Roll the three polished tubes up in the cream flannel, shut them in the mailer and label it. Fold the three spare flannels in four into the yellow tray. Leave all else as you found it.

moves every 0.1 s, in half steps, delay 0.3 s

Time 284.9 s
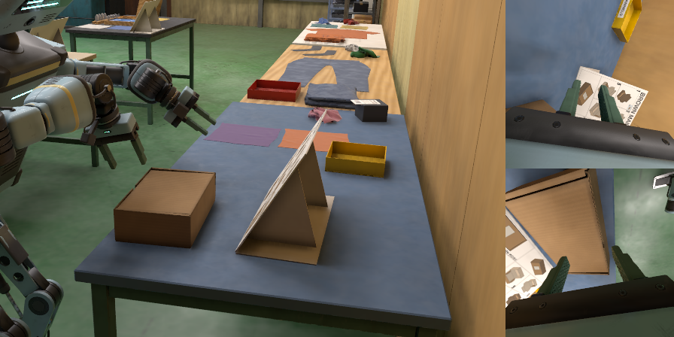C520 R427625593529591530405524518070e378585508 L474623674581558506558418503030e408602744

hold
hold
B500501500
B500502500
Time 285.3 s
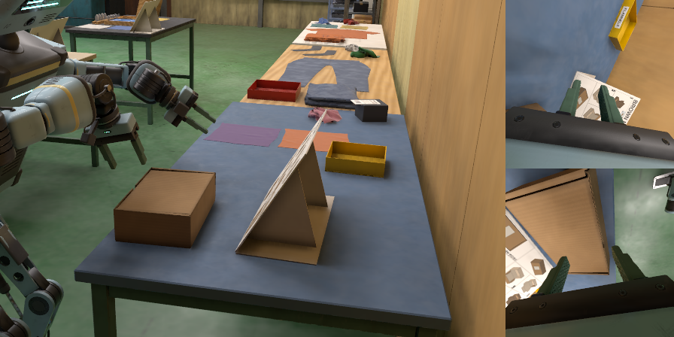C520 R427625593529591530405524518070e378585508 L474623675582557507557418505030e408602744

B501504500
B502506500
B503508500
B503510500
B503512500
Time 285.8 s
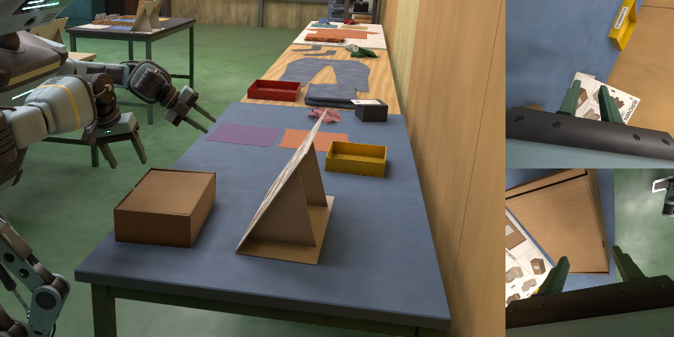C520 R428625594529591530405524518070e378585510 L474623676582557507557418505030e408602745

B504513500
B504514501
B505516501
B506518500
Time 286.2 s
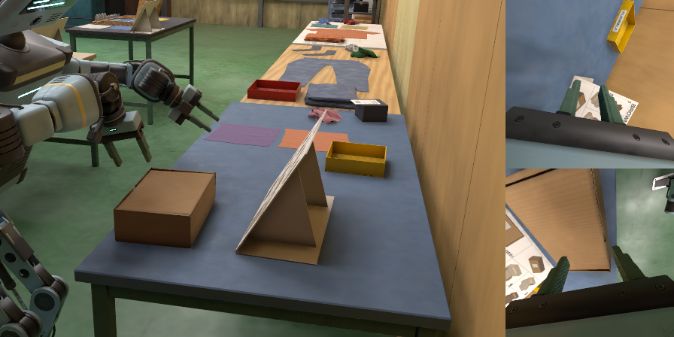C520 R430625599529591530405524518070e381585514 L476623681582557507557418505030e411602750

B506520500
B506521500
B506522500
B507524500
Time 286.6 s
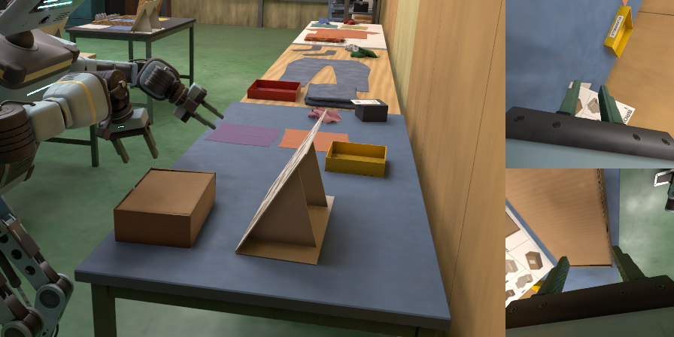C520 R434625607529591530405524518070e384585522 L480623688582557507557418505030e414602758

B508525501
B508526501
R500500500 B508528500
B509529500
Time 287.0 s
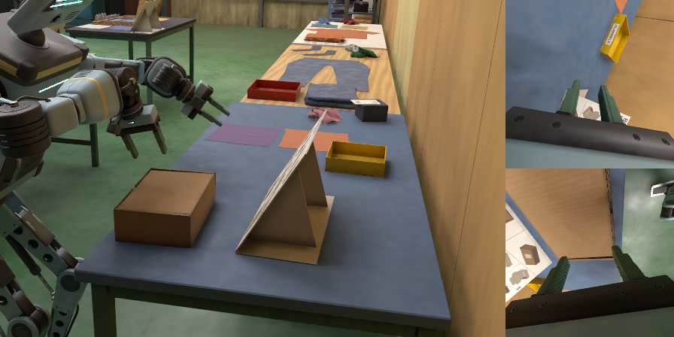C520 R439625617529591530405524518070e389585532 L485623698582557507557418505030e419602767

B509530501
B509532501
B510533500
B510533500
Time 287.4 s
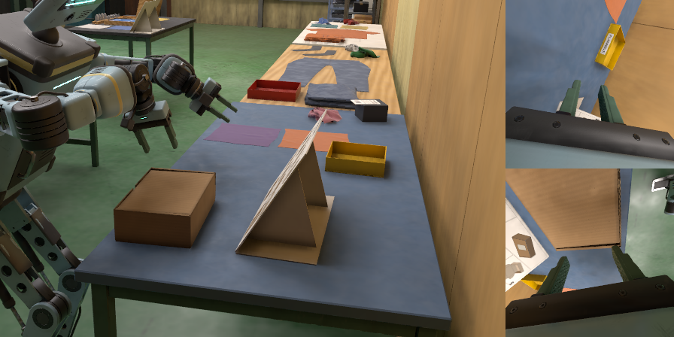C520 R445625629529591530405524518070e395585544 L491623711582557508557418505030e424602780

L500500500 B510534501
B511536501
B511537500
B511537500
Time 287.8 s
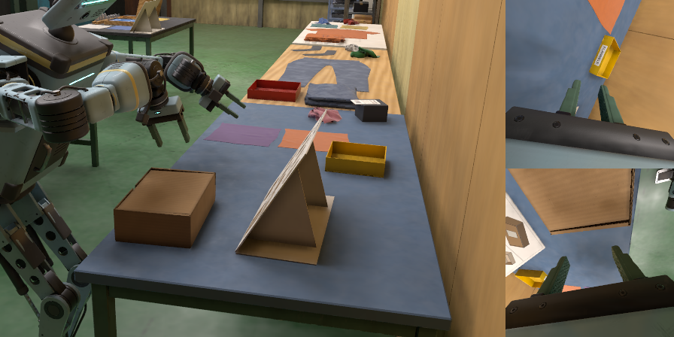C520 R451625643528591530405524518070e402585558 L497623725582557508557418505030e431602794

B511537501
B511538501
B511539501
B512539500
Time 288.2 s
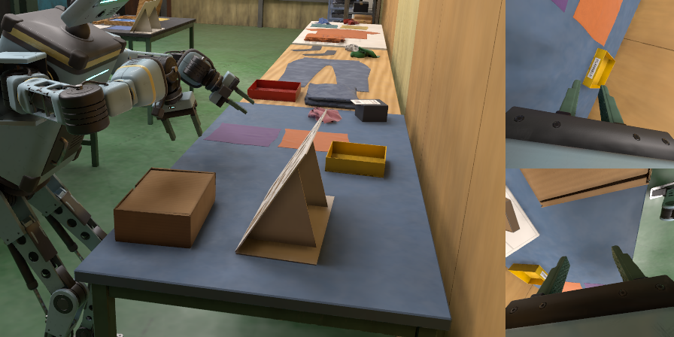C520 R459625659528591530405524517070e410585573 L505623741582557508557418505030e438602810

B512539500
B512539501
B512540501
B512541501
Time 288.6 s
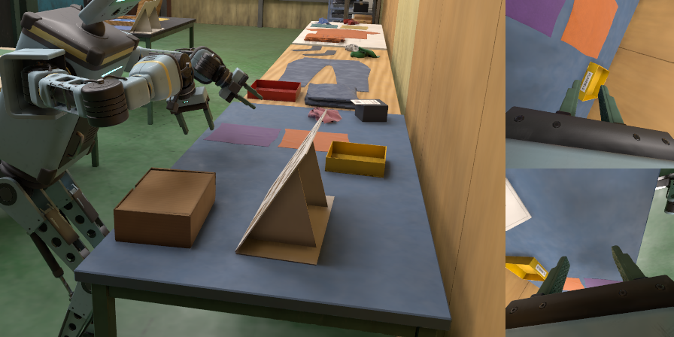C520 R467625675528591530405524517070e418585590 L512623758582557508557418505030e446602826

B512540500
B512540500
B512540501
B512540501
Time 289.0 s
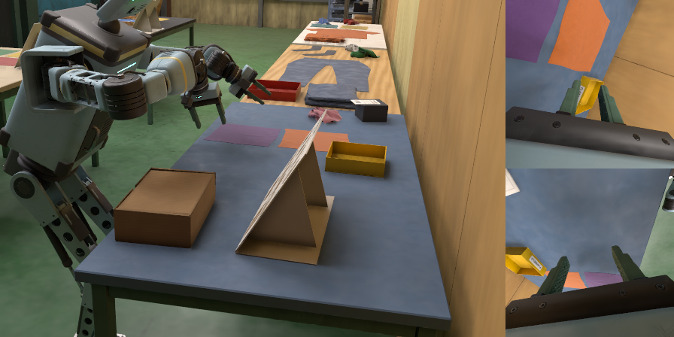C520 R475625693528591530404524517070e426585607 L520623775582557508557418506030e454602843

B512540501
B511539500
B511538500
B512538501
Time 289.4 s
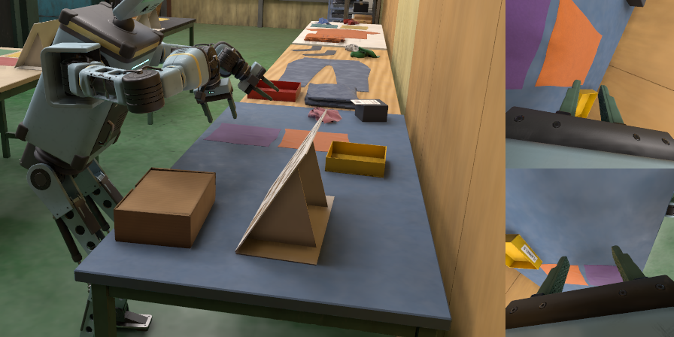C520 R482625707528591530404524517070e432585620 L527623790582557508557418506030e459602856

B512538501
B511538501
B510537500
B510535500
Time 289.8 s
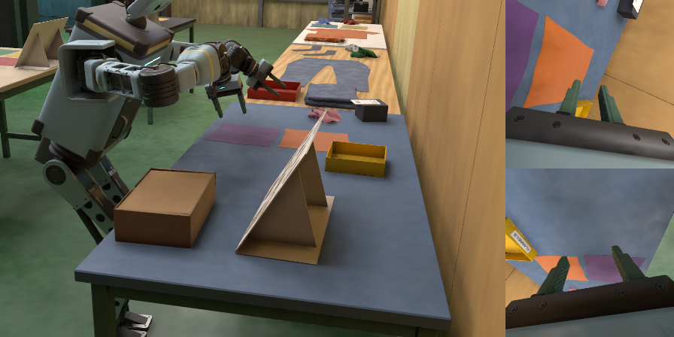C520 R491625726528591530404524517070e442585640 L536623808582557508557418506030e469602876

B511534500
B511534501
B510533501
B509532501
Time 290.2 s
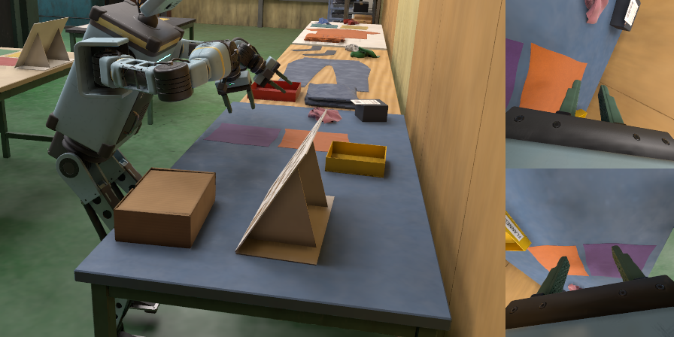C520 R497625741528591530404524517070e449585655 L542623823582557508557418506030e476602892

B509531500
B509530500
B509529500
B508527501
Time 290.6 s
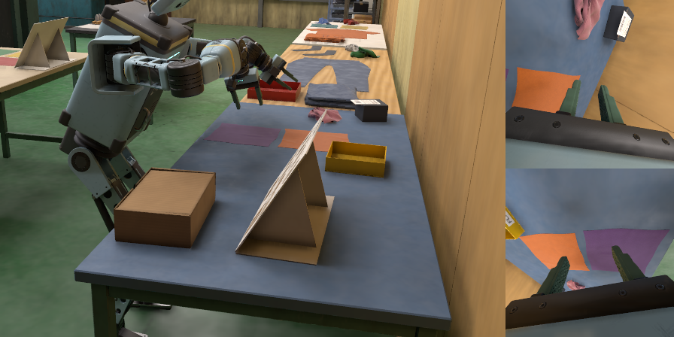C520 R504625755528591530404524516070e456585669 L549623838582557509557418506030e482602905

B507525501
B507524500
B507523500
B507522500
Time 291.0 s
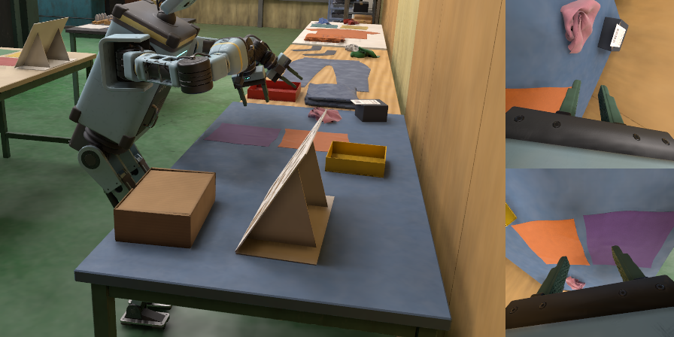C520 R510625767528591530404524516070e461585681 L554623849581557509557418506030e487602917

B506520501
B505519501
B505517500
B505515500
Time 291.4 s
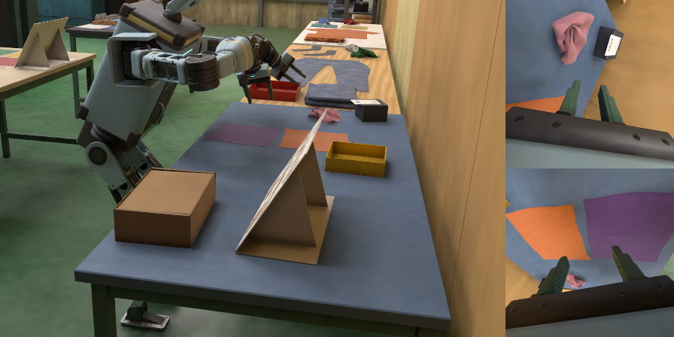C520 R514625776528591530404524516070e466585690 L559623859581557509557418506030e491602926

B504513500
B503512500
B503511500
B503509500
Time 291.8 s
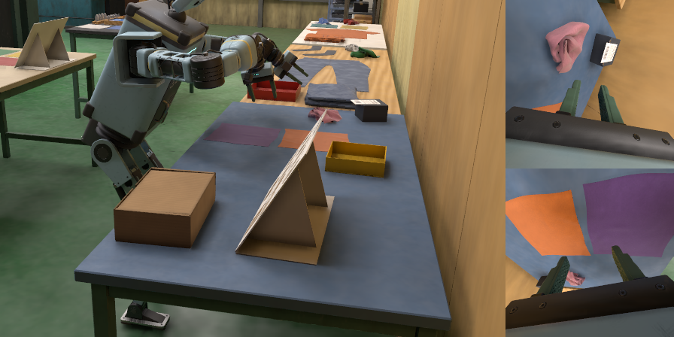C520 R517625783528591530404524516070e469585696 L562623865581557509557418506030e494602933

B502507500
B502505500
hold
B500501500
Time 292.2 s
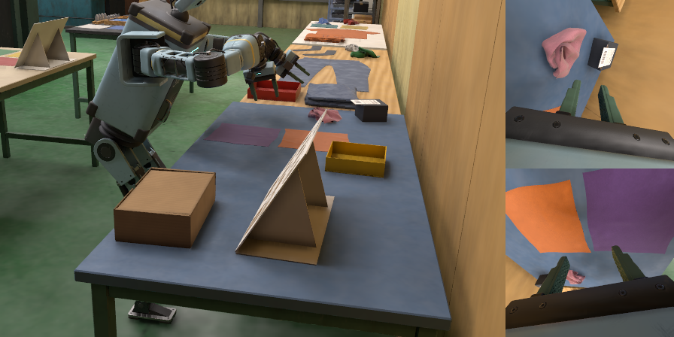C520 R519625787528591530404524516070e471585700 L563623869581557509557418506030e496602937

hold
hold
hold
hold
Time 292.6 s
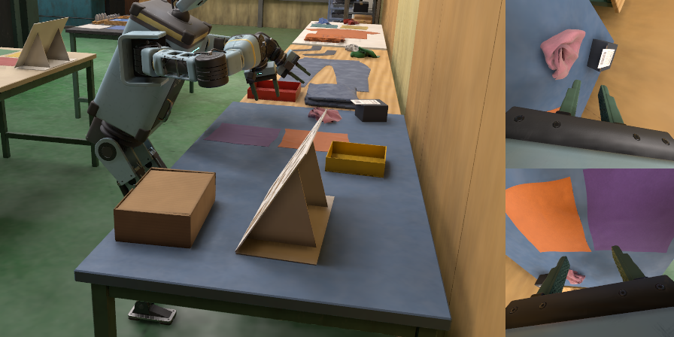C520 R519625787528591530404524516070e471585701 L563623870582557509557418506030e496602938

E504497
E523484
E551464
E572449
E573448
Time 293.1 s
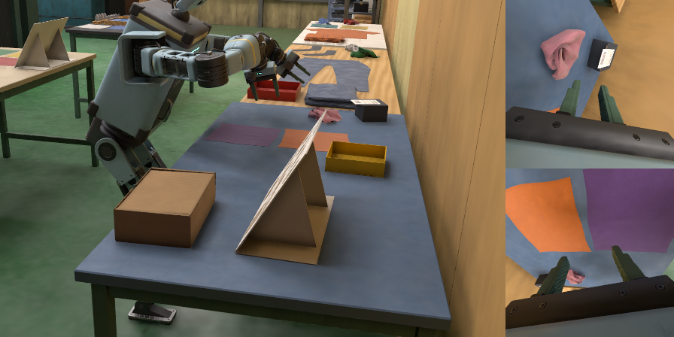C520 R519625787528591530404524516070e471585701 L563623870582557509557418506030e496602938

E552464
hold
hold
hold
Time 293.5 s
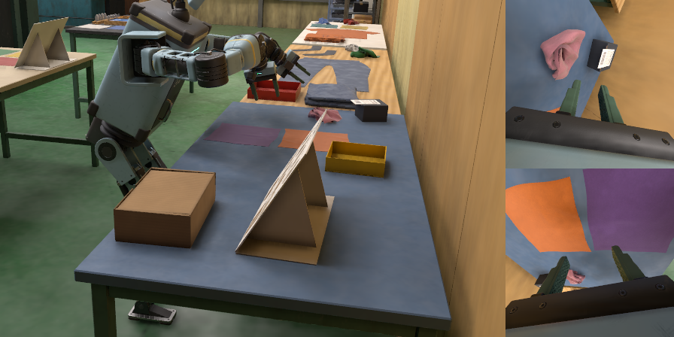C520 R519625787528591530404524516070e471585701 L563623870582557509557418506030e496602938

hold
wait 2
L526512503500500498500
L554524505
L564532505500500498500
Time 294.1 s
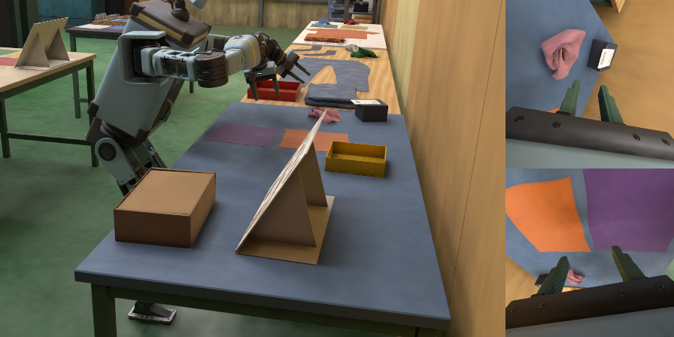C520 R519625787528591530404524516070e471585701 L563623870582557509557418506030e496602938

L562530505499500496500
L560528507
L562526507501500496500
L562528507501500496500
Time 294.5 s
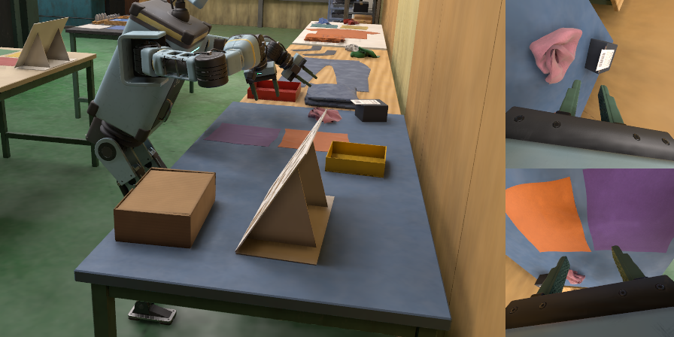C520 R519625787528591530404524516070e471585701 L575628871582556509556417506030e497605935

L562530505501502496503e512506480
L562530505
L562528505499500496500
L560528507499500496500
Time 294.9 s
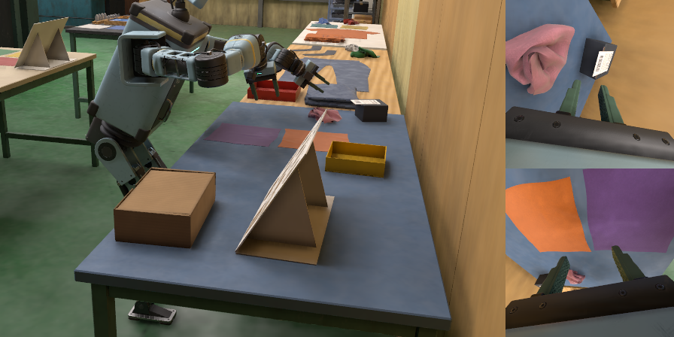C520 R519625787528591530404524516070e471585701 L588635873584554509554416506031e500607931

L560528507
L562528505501500496500
L558526506
L534516503
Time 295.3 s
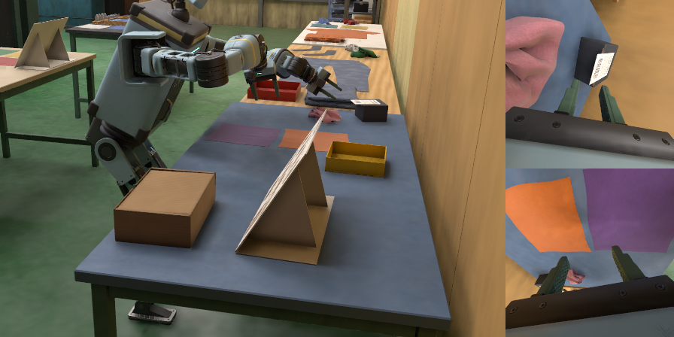C520 R519625787528591530404524516070e471585701 L602641874585552509552415505033e503610924

L510504500498500498500
hold
L498500502500500500500
L502502500500500500497
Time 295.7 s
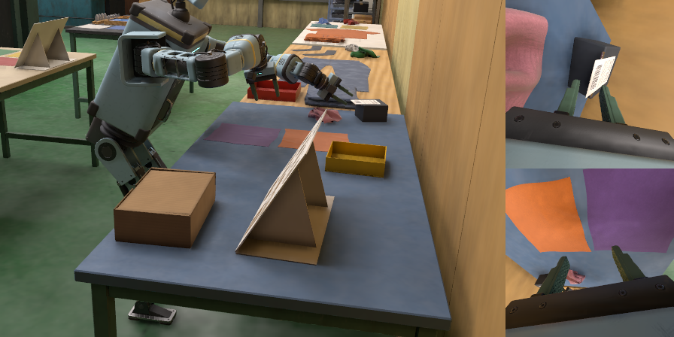C520 R519625787528591530404524516070e471585701 L612646875586550509550414505033e505612919

L518506504
L530510504
L531508507500498500496
L526508503500498500492
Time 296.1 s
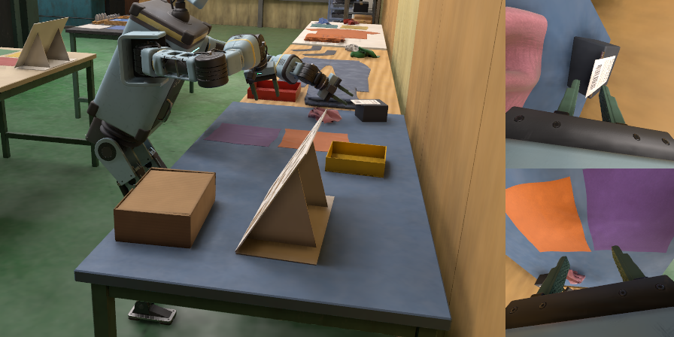C520 R519625787528591530404524516070e471585701 L612646876586550509550413505030e505612918

L518504504500498500500
L510502502
L505500503
hold
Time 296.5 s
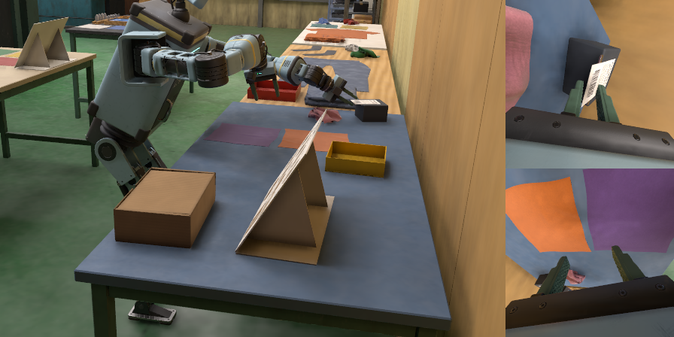C520 R519625787528591530404524516070e471585701 L618648877586550510550413506022e507612913

hold
L500500498500500500478
hold
hold
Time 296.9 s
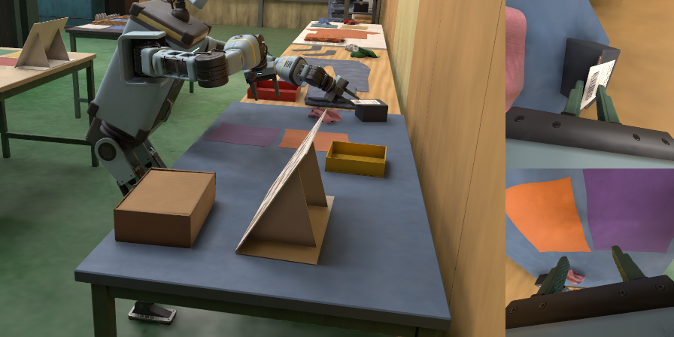C520 R519625787528591530404524516070e471585701 L619648877586550510550413506022e507612912

hold
L496522501
hold
hold
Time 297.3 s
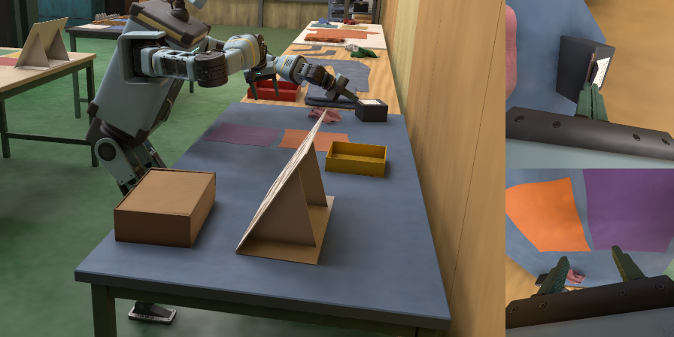C520 R519625787528591530404524516070e471585701 L620646877587548510548412505000e508611912

L496514501
L496506501e504488501
L496498501
L496490501
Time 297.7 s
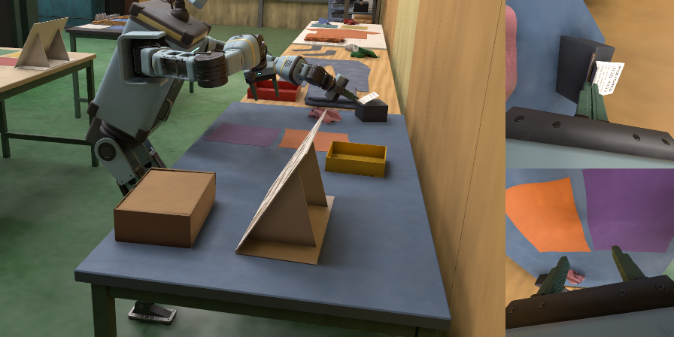C520 R519625787528591530404524516070e471585701 L620646877587548510547412505000e508612912

L498482500
L500478500
L498482500
L498482502
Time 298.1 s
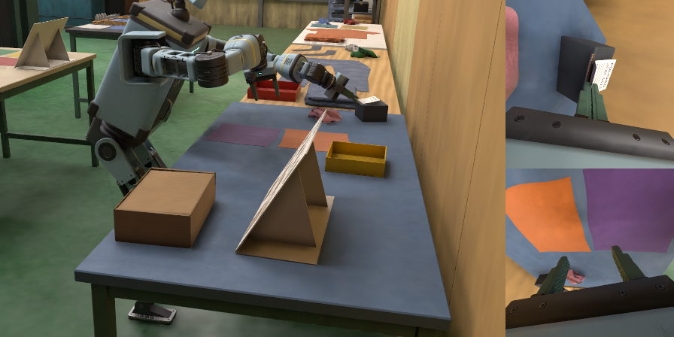C520 R519625787528591530404524516070e471585701 L619644877586550510549413506000e508609913

L498480502
L496482499
L498490500
L500496500
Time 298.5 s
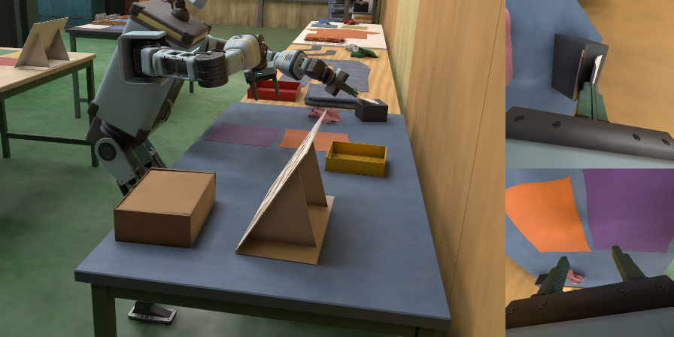C520 R519625787528591530404524516070e471585701 L619639877586550510550413506000e508607914

hold
hold
R501494478 L490474500
R501488455 L478450497
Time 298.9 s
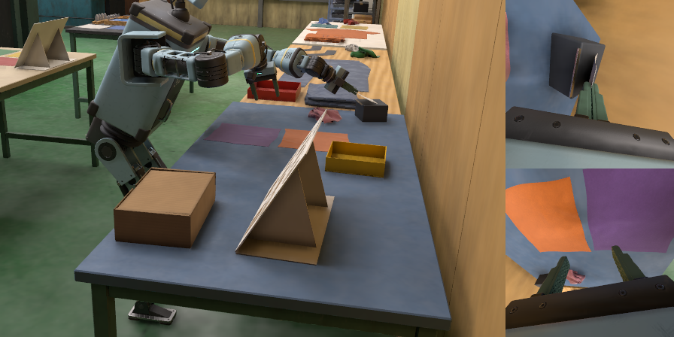C520 R519625787528591530404524516070e471585701 L619638877586550510550413506000e508607915

R500488451 L470446496
R503492458500500500496 L468458495
R507494469497500503500 L466470497500502500500
R509496475492500507492 L463482492500504500500
